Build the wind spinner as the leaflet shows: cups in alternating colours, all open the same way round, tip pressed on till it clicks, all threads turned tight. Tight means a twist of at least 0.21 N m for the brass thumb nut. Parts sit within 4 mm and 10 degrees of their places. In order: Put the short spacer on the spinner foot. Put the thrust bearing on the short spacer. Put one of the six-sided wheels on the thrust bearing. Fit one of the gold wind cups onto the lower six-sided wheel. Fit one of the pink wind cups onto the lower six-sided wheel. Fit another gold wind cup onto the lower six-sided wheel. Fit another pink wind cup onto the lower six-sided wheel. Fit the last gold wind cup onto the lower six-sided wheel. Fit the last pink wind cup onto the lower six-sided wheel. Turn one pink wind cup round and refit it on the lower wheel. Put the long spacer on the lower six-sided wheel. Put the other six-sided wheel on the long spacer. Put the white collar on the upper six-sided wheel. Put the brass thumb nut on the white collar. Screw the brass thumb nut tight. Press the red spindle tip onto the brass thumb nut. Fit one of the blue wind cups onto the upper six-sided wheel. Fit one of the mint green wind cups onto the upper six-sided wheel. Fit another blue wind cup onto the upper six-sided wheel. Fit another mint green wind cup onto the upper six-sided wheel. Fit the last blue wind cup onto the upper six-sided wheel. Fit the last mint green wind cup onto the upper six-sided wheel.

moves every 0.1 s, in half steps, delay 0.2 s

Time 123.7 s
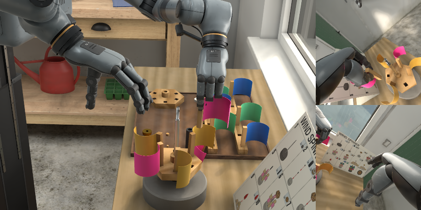C528 R480607457521598494593478471096t517487622i529606623m506607625r482607621e366532451 L529634509499600495508505600000t516465623i524444624m506455563r486457556e498605614

L495566495500502500500
L498536500
hold
L498500500
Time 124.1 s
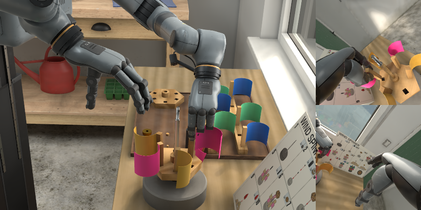C528 R480607457521598494593478471096t517487622i529606623m506607625r482607621e366532451 L524653502499600495512505599000t516465623i524444624m506455563r486457556e495610609

hold
L500502500
L500506500500506498500
L498512498498512498500e505492495
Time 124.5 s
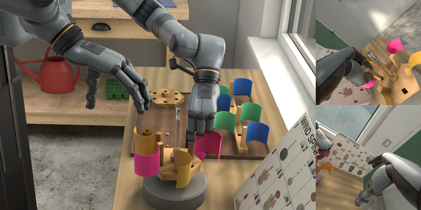C528 R480607457521598494593478471096t517487622i529606623m506607625r482607621e366532451 L524654502499600495512505599000t516465623i524444624m506455563r486457556e494610609

L498512496498514498500
L498512498500512500500
L498510498500506500500
L500508500500500500500
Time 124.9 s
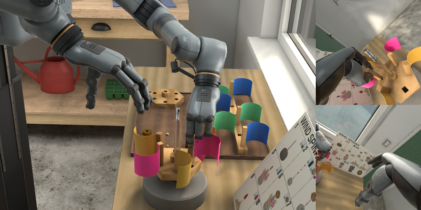C528 R480607457521598494593478471096t517487622i529606623m506607625r482607621e366532451 L524656501500600494518506598000t516465623i524444624m506455563r486457556e495609609

L500506502500492500500
L500504502500488500500
L500504502500486500500
L500504500500488500500
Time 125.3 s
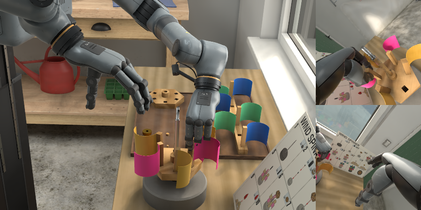C528 R480607457521598494593478471096t517487622i529606623m506607625r482607621e366532451 L523658501500600494520505598000t516465623i524444624m506455563r486457556e495610608

L498508500500498500500
L498512500500506500500
L500514500500508500500
L502514500500506500500
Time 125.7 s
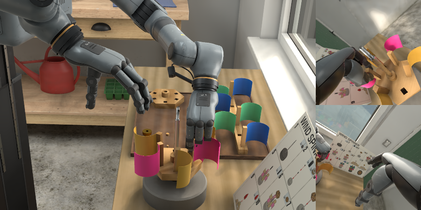C528 R480607457521598494593478471096t517487622i529606623m506607625r482607621e366532451 L524659501500600494512506599000t516465623i524444624m506455563r486457556e494611609

L500508500
hold
hold
hold
